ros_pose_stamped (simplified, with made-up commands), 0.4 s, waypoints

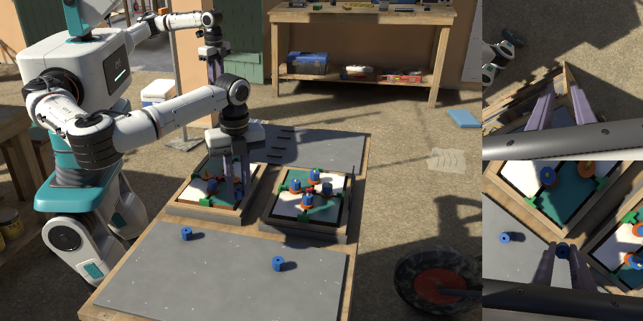R 490 -295 104, 0 0 -100, 96 29 0, 24. L 377 411 126, 0 0 -100, 60 80 0, 29. Camera 556 -1146 659, -6 87 -48, 100 4 -4
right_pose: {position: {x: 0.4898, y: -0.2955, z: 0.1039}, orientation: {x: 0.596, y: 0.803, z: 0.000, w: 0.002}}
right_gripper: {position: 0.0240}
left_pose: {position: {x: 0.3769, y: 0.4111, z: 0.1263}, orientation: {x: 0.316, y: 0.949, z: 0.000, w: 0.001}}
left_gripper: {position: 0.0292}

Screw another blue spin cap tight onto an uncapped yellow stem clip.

right_pose: {position: {x: 0.4825, y: -0.2446, z: 0.1124}, orientation: {x: 0.290, y: 0.957, z: 0.001, w: 0.000}}
right_gripper: {position: 0.0001}
left_pose: {position: {x: 0.3767, y: 0.4113, z: 0.1262}, orientation: {x: 0.315, y: 0.949, z: 0.000, w: 0.001}}
